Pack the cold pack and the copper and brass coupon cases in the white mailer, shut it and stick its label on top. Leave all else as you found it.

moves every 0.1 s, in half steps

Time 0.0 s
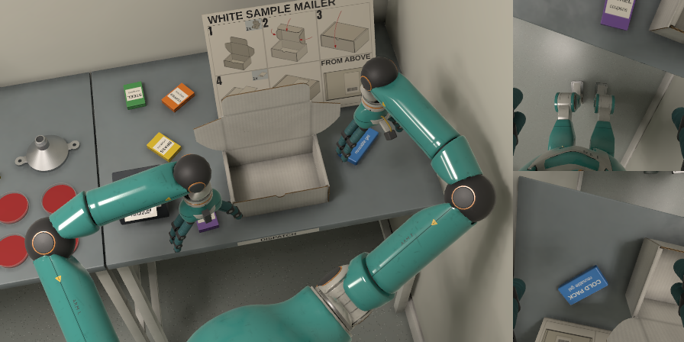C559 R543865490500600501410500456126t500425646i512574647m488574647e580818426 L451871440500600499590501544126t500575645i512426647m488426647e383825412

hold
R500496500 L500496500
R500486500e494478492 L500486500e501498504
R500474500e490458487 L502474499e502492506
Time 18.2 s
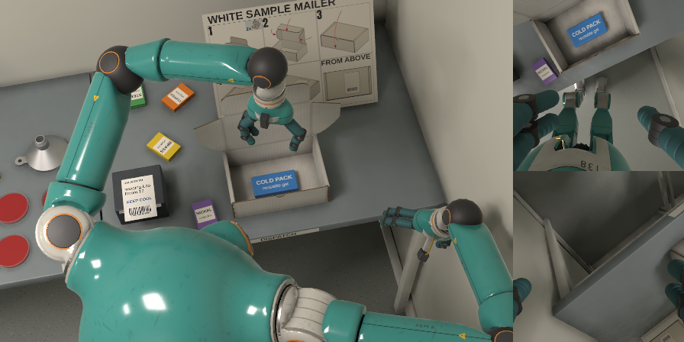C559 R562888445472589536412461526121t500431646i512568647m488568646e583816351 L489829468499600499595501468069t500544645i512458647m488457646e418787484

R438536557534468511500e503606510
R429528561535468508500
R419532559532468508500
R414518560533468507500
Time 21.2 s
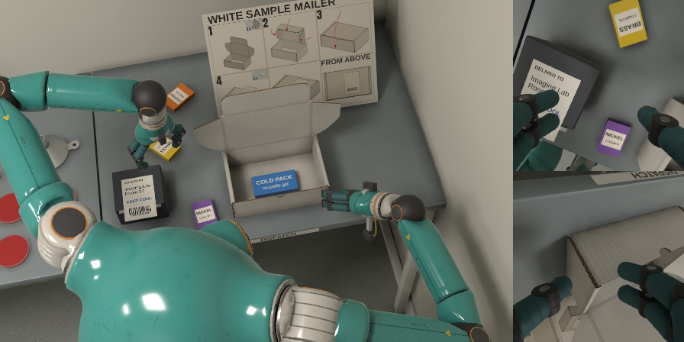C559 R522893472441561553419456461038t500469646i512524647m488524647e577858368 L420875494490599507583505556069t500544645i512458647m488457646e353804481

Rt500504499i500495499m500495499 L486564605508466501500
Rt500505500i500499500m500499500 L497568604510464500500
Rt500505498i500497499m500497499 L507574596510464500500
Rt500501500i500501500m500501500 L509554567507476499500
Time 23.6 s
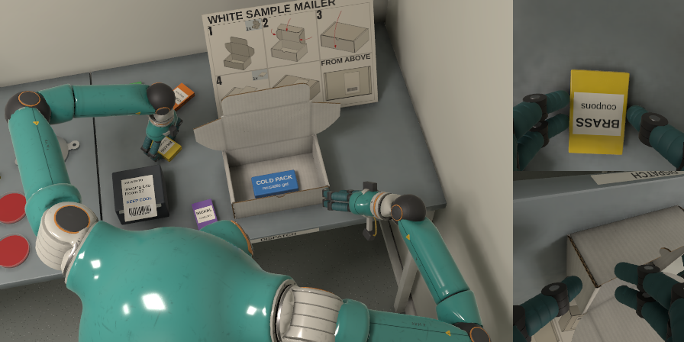C559 R522893472441561553419456461028t500477645i512522646m488522646e578858368 L416912521486598511561500579048t500533645i512468647m488468647e361824487

Lt500495500i500505500m500505500
Lt500499500i500501500m500501500
Lt500495499i500504499m500504499
Lt500489497i500508498m500508498
Lt500486497i500510498m500510498
L500502500i500510498
L497502500t500486497i500511498m500510498
Lm500511498
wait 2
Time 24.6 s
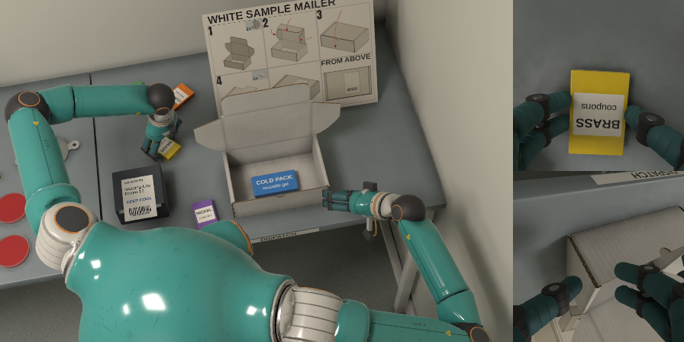C559 R522893472441561553419456461028t500477645i512522646m488522646e577858368 L415912521486598511561500579045t500531645i512469646m488469646e361824487

L499478498
L498452497500502500500
L489418489500508500500
L477400474500516500500
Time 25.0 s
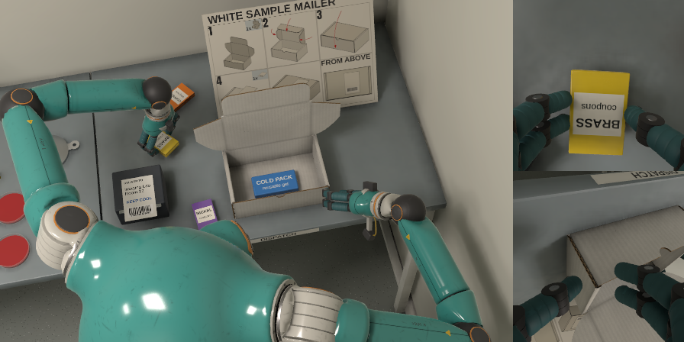C559 R522893472441561553419456461028t500477645i512522646m488522646e578858368 L414902520487598511563500578045t500531645i512469646m488469646e357819485

L468398456499520498500
L467406439497520500500
L482416425498520501500e458444462
L503424416498520501500
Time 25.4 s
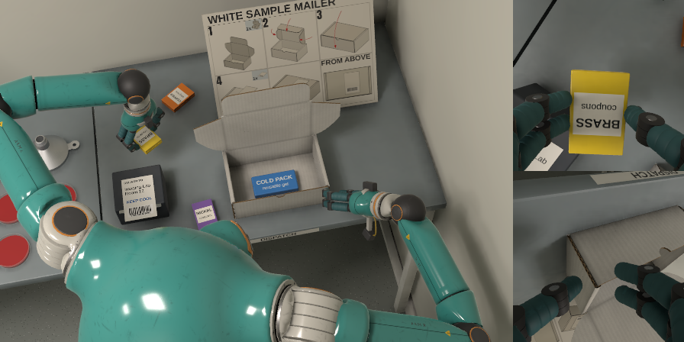C559 R522893472441561553419456460028t500477645i512522646m488522646e577858368 L408881508489599513574499567045t500531645i512469646m488469646e346806477

L535438414498518501500
L563454418497518500500
L587468432497520500500
L599482445500520500500
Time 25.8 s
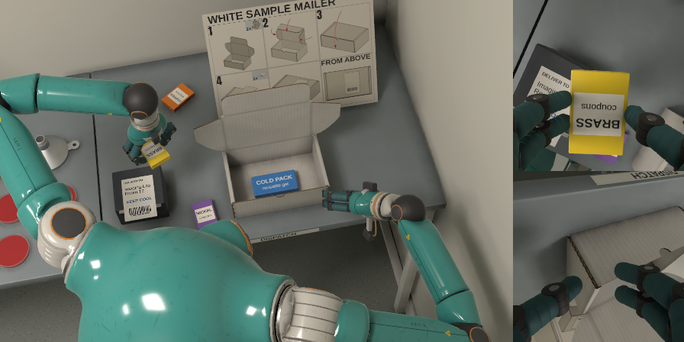C559 R522893472441561553419456461028t500477645i512522646m488522646e577858368 L420870491491599514583500556045t500531645i512469646m488469646e352802480

L609494458500520500500e607500556
L613502469500520500500e617502548
L618510481498518501500e621512540
L618514491499518498500e619516529
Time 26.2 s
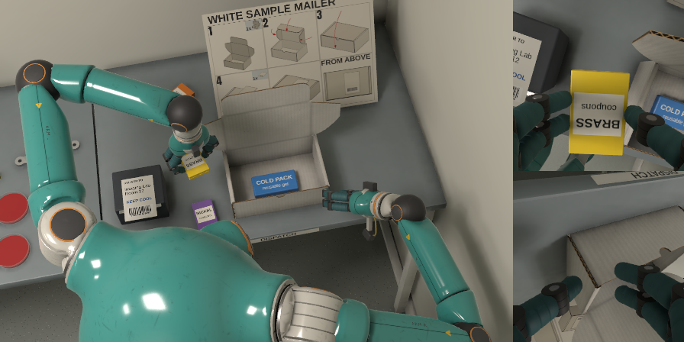C559 R522893472441561553419456460028t500477645i512522646m488522646e578858368 L445870483492599515590500543045t500531645i512469646m488469646e377803490

L616524498499520498500e613522518
L615528507502520499500e609524509
L614530515502520499500
L607542520502520499500
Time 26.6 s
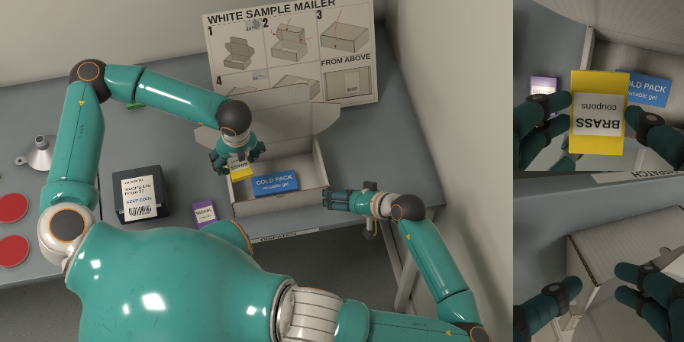C559 R522893472441561553419456461028t500477645i512522646m488522646e577858368 L470876484494599516596501529045t500531645i512469646m488469646e401808492

L601552528502520499500
L586556532502518499500
L550538522502512499500
hold
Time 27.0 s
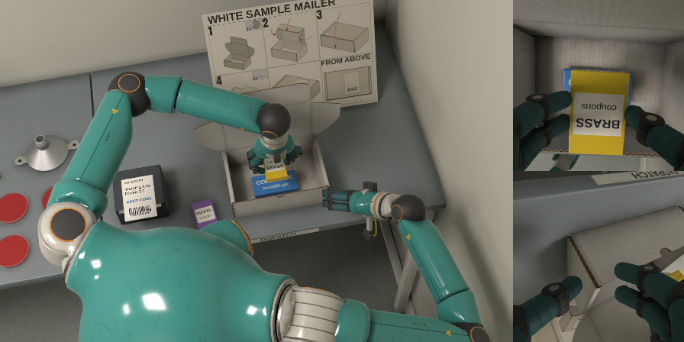C559 R522893472441561553419456461028t500477645i512522646m488522646e578858368 L488886489496599517599501517045t500531645i512469646m488469646e417815490

hold
hold
hold
hold
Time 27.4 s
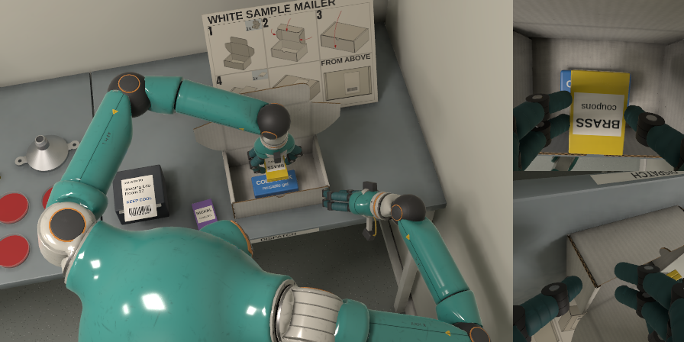C559 R522893472441561553419456461028t500477645i512522646m488522646e577858368 L487886489497598517599500517045t500531645i512469646m488469646e417815490

L500526500
L498552501
L498564501500498500500
L498558501
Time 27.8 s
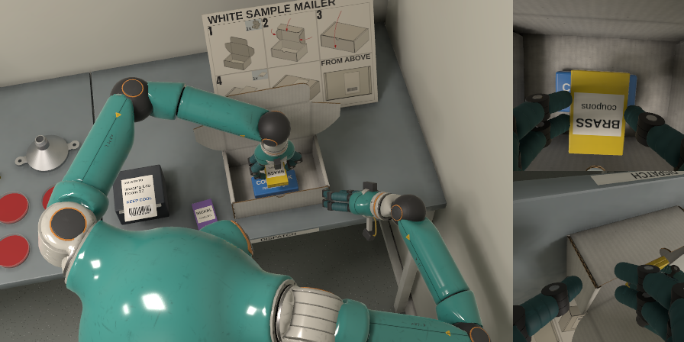C559 R522893472441561553419456461028t500477645i512522646m488522646e577858368 L487895490497598517598500517045t500531645i512469646m488469646e417820490

L498552501
L498542501
L500534500
L500524500t500490498i500508499m500508499
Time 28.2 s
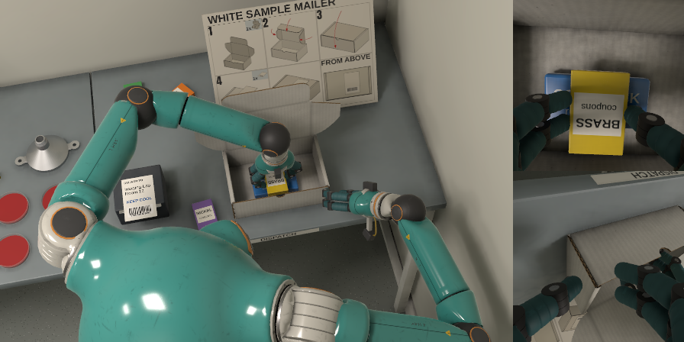C559 R522893472441561553419456461028t500477645i512522646m488522646e577858368 L487905490497598517598500518045t500531645i512469646m488469646e418826489

Lt500497500i500503500m500503500
L500500500t500501500i500499500m500499500
L500496500t500502500i500498500m500498500
Lt500503500i500497500m500497500
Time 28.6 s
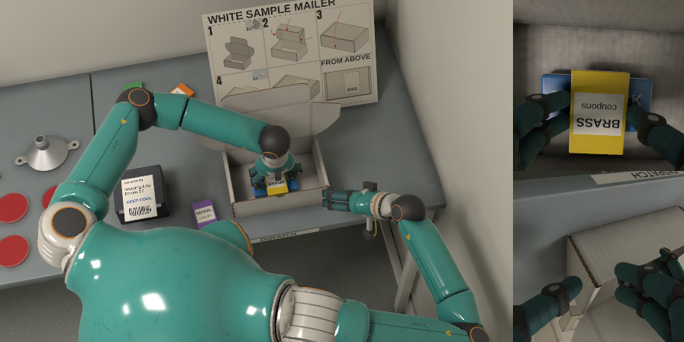C559 R522893472441561553419456461028t500477645i512522646m488522646e577858368 L487906490497598517598500518049t500533646i512468647m488467647e418827489

Lt500504500i500496500m500496500
Lt500505500i500495500m500496500
Lm500496500
hold
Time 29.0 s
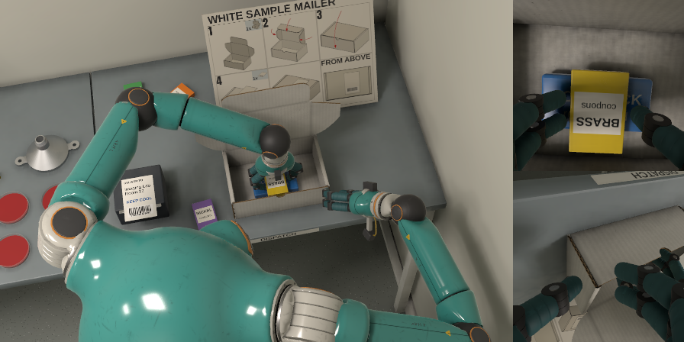C559 R522893472441561553419456461028t500477645i512522646m488522646e577858368 L487906490497598517598500518057t500538646i512463647m488463647e418827489

L500494500
L500466500
L500436500
L500424500
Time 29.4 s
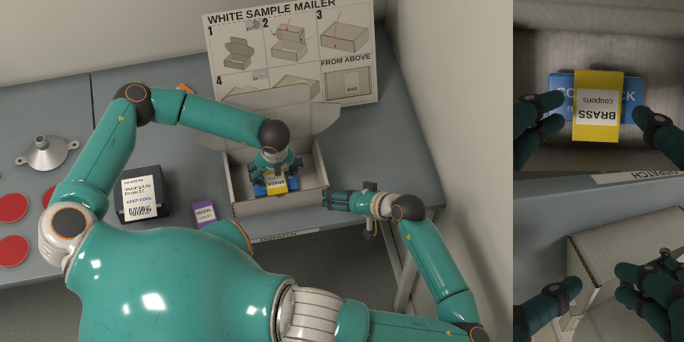C559 R522893472441561553419456460028t500477645i512522646m488522646e577858368 L487899490497598518598500518059t500539646i512462647m488462647e417823490

L493424495t500504500i500496500m500496500
L461430482498510501500t500506500i500495500m500495500
L423442469498518501500t500505500
L397460466498522501500
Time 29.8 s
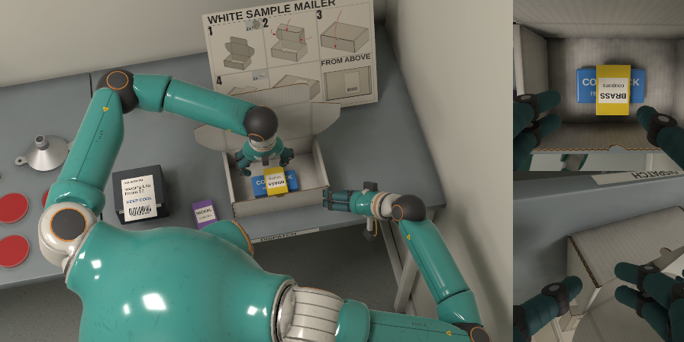C559 R522893472441561553419456460028t500477645i512522646m488522646e577858368 L479884486498598517599500511068t500543646i512458647m488458647e408813492

L386474468498522501500e389470508
L382486476498522501500e382476499
L379492485498522501500e375482489
L378496497498524501500e367484477
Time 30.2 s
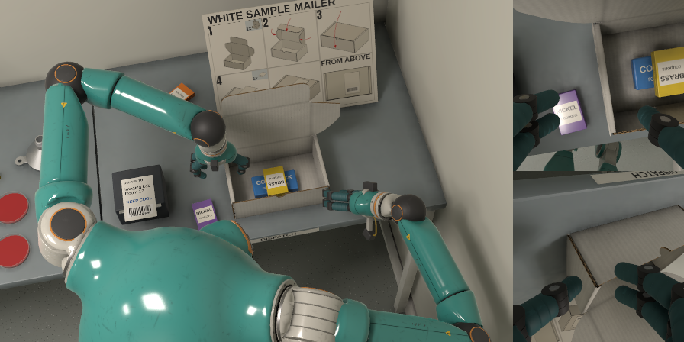C559 R522893472441561553419456460028t500477645i512522646m488522646e577858368 L454879481501599517600500494069t500544646i512458647m488457647e382808492

L377498508498524501500
L383498526498522501500
L389502544498522501500
L401504565498522501500
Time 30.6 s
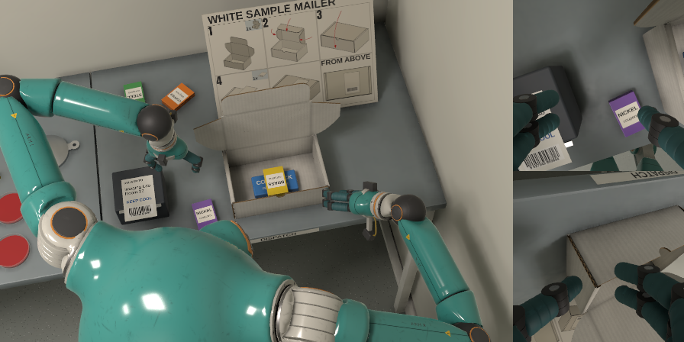C559 R522893472441561553419456460028t500477645i512522646m488522646e577858368 L428879486504599515597500477069t500544646i512458647m488457647e353805482

L413506584501522502500
L433508599501522502500
L450508611501522502500e483498485
L470510617500524500500e505504506
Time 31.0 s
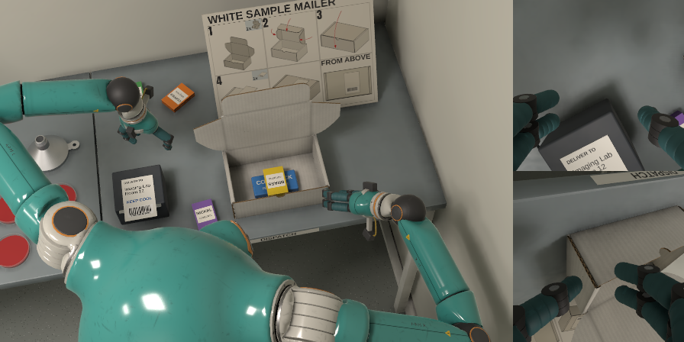C559 R522893472441561553419456461028t500477645i512522646m488522646e577858368 L413881507506599514592500461069t500544646i512458647m488457647e341805473

L485510621502524499500e523516523
L500516620503522500500e541524536
L511514621503524500500e555526544
L521520618503524500500e568532548
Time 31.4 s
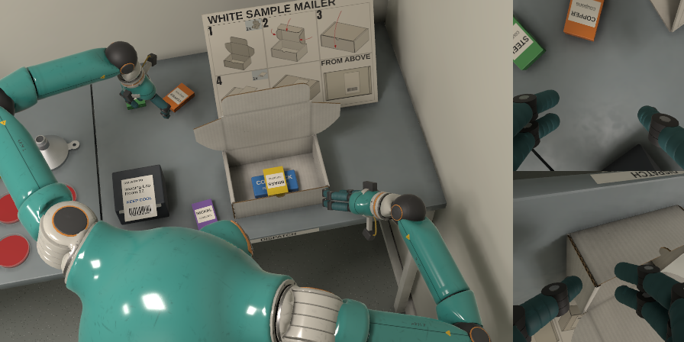C559 R522893472441561553419456461028t500477645i512522646m488522646e578858368 L412884533509599513584499446069t500544646i512458647m488457647e350809480

L529526615503522500500e581538548
L537536608504522499500
L539548592504522499500
L526536553503514500500
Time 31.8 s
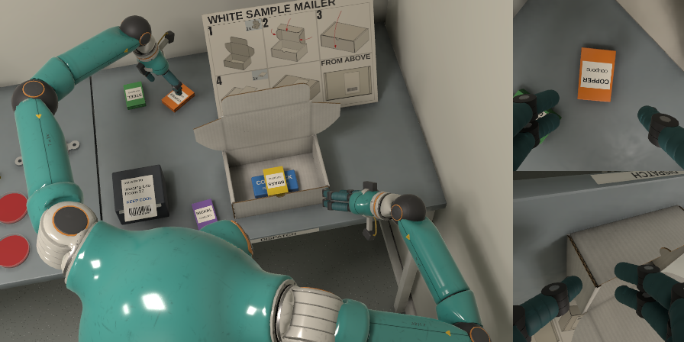C559 R522893472441561553419456461028t500477645i512522646m488522646e577858368 L419892556512599512574499433069t500544646i512458647m488457647e369819490

L511510517
hold
hold
L503536500
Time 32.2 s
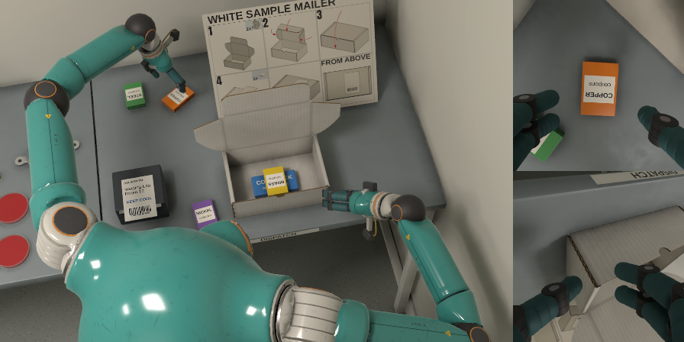C559 R522893472441561553419456460028t500477645i512522646m488522646e577858368 L420893558512598512573500431069t500544646i512458647m488457647e372820491

L507566502500502500500
L507574502
L508560507t500496500i500504500m500504500
L505548506t500495500i500505500m500505500
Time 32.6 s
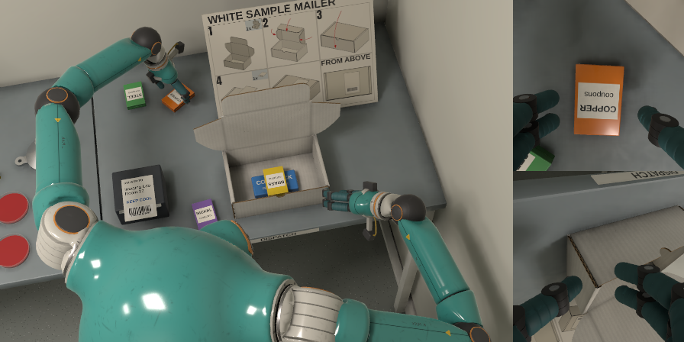C559 R522893472441561553419456461028t500477645i512522646m488522646e578858368 L422907559512598512572500431068t500543646i512458647m488458647e376828491

L504534505t500495500m500505500
L502518503t500495500i500505500m500505500
Lt500495500i500505500m500505500
L500502500t500495500i500505500m500505500
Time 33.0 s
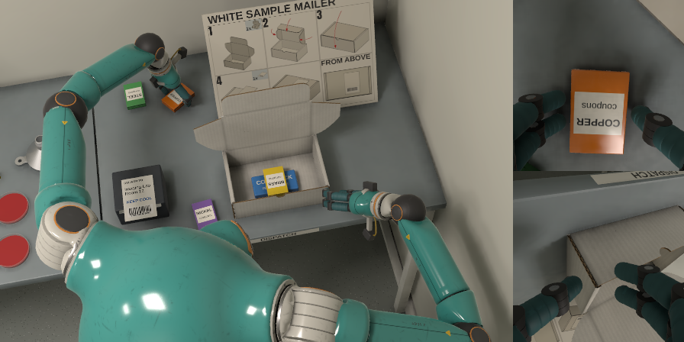C559 R522893472441561553419456461028t500477645i512522646m488522646e578858368 L422912559512598512572500431056t500537646i512464647m488464647e378831491

L500504500t500495500i500505500m500505500
Lt500495500i500505500m500505500
Lt500495500i500505500m500505500
Lt500499500i500501500m500505500
Lt500495499i500504499m500503499
L500496500t500490497i500508498m500507498
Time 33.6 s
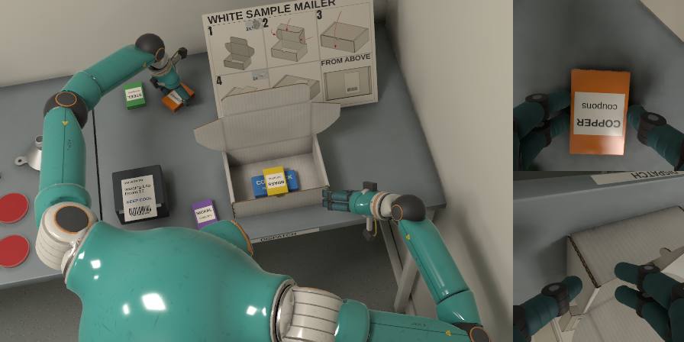C559 R522893472441561553419456461028t500477645i512522646m488522646e577858368 L422912559512598512572500431047t500533646i512469647m488469647e378831491

L500478500t500485496i500511497m500510498
L498452494
L488426471500492500500i500511498m500510498
L476416443498482501500
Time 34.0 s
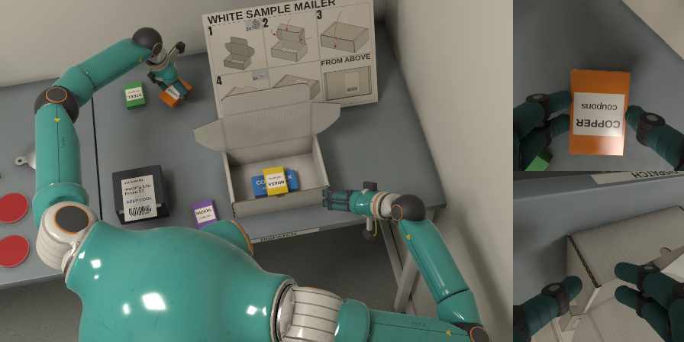C559 R522893472441561553419456460028t500477645i512522646m488522646e578858368 L421903557512598513574500432045t500531645i512469646m488469646e372825491

L469428418498478501500
L467448399497478500500
L472460387497476500500
L479468382497476500500e430454456
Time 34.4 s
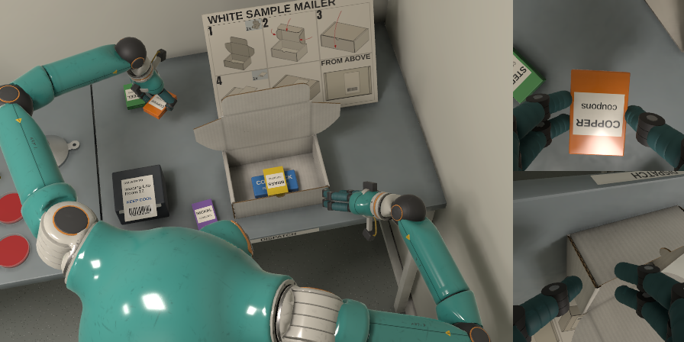C559 R522893472441561553419456460028t500477645i512522646m488522646e577858368 L414890537509599515584500446045t500531645i512469647m488469646e353813483

L489476379497478500500e445460459
L499480379496478501500
L515480379496478501500
L530486380497478500500
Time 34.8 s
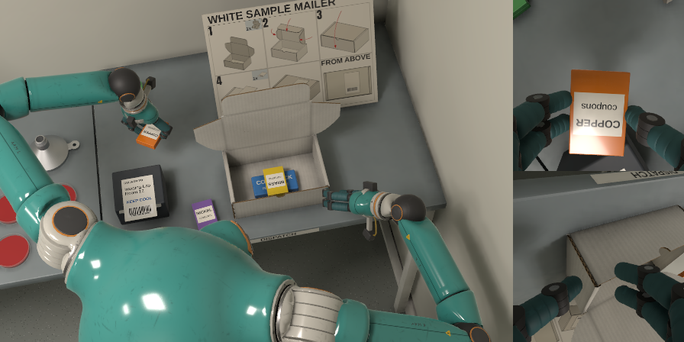C559 R522893472441561553419456460028t500477645i512522646m488522646e578858368 L414885510506599515592500461045t500531645i512469647m488469646e343806475

L550488392497478500500
L569490403497476500500
L588494418498476501500e583506557
L605494436498476501500e611508563
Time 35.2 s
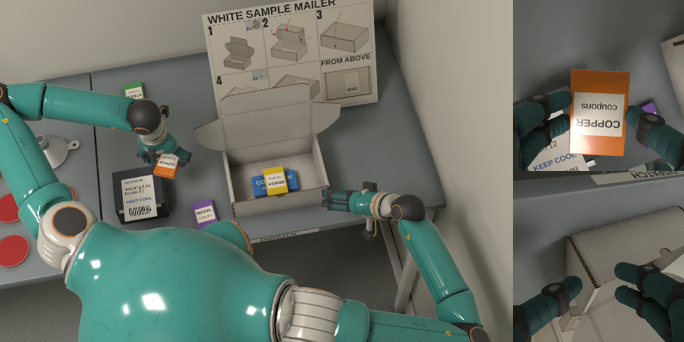C559 R522893472441561553419456461028t500477645i512522646m488522646e578858368 L428882489504599516597500477045t500531645i512469647m488469646e353807482

L615496455500478500500e628512560
L619498473499478498500e633512546
L620504487497476500500
L622500503500476500500
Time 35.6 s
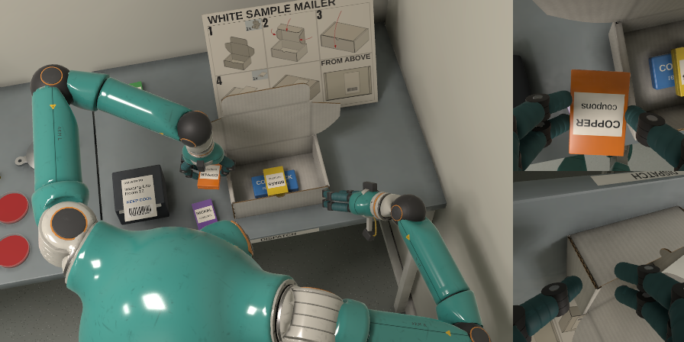C559 R522893472441561553419456461028t500477645i512522646m488522646e578858368 L453882482500599516600501494045t500531645i512469647m488469646e382809492

L624504515502478499500
L620508520502478499500
L616516528502478499500
L604522532503480498500
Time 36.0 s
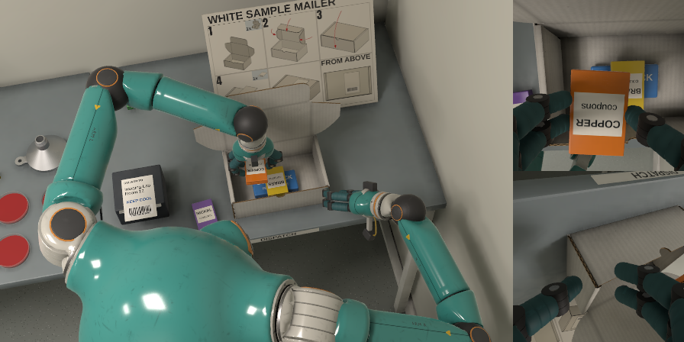C559 R522893472441561553419456461028t500477645i512522646m488522646e578858368 L479884486497599516599501511045t500531645i512469647m488469646e409813492

L564516523503488498500
hold
hold
L497502502
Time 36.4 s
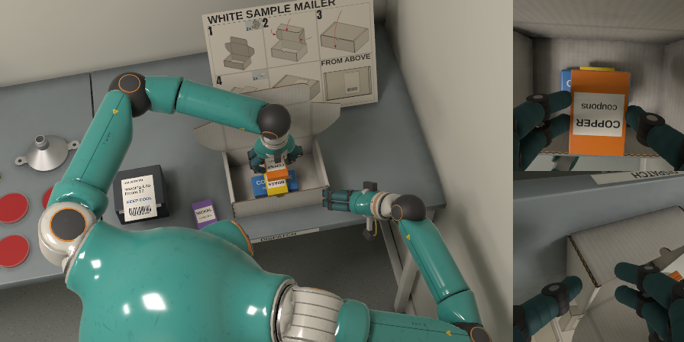C559 R522893472441561553419456460028t500477645i512522646m488522646e578858368 L487886489497598517599500517045t500531645i512469647m488469646e416815490

hold
L500506500
L498530501
L498556501
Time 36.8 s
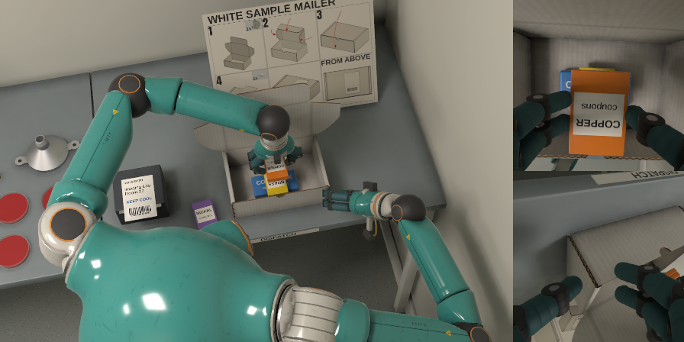C559 R522893472441561553419456460028t500477645i512522646m488522646e578858368 L487889489497598518599500516045t500531645i512469647m488469646e416817490

L498564501
L500556500
L499544498
L500530500t500490498i500508499m500508499
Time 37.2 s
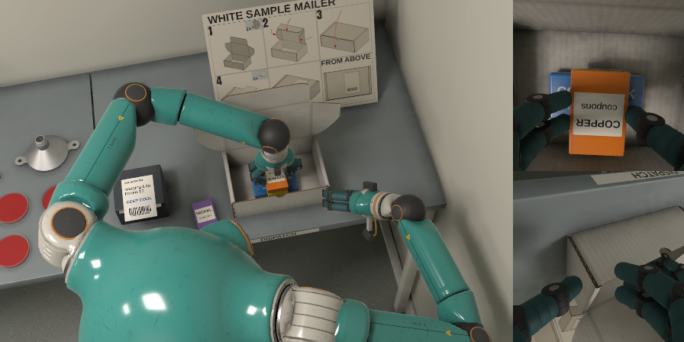C559 R522893472441561553419456461028t500477645i512522646m488522646e578858368 L487901489497598517599500516045t500531645i512469647m488469646e417824490

Lt500496500i500503500m500503500
L500500500t500501500i500499500m500499500
Lt500502500i500498500m500498500
Lt500503500i500497500m500497500
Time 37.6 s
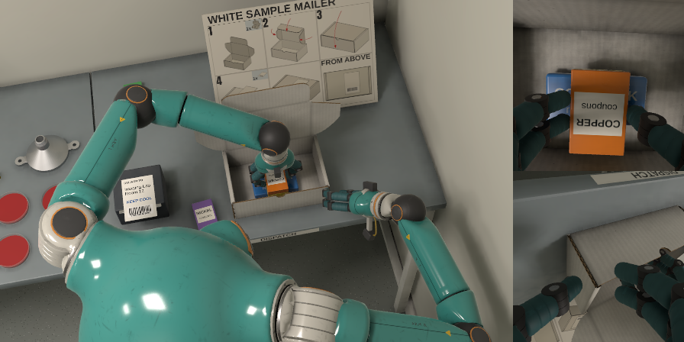C559 R522893472441561553419456461028t500477645i512522646m488522646e578858368 L487903489497598517599500516049t500533646i512468647m488468647e417825490

Lt500504500i500496500m500496500
Lt500505500i500495500m500495500
hold
hold
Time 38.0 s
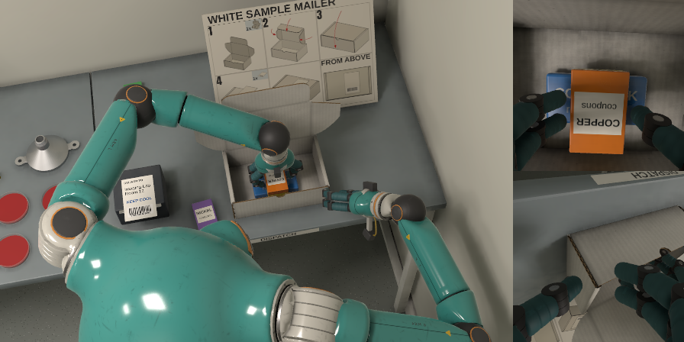C559 R522893472441561553419456461028t500477645i512522646m488522646e578858368 L487902489497598517599500516058t500538646i512463647m488463647e417825490

R486482460 L500474500
R471462418 L500448500
R464454399 L499434498
R466458408 L498432497
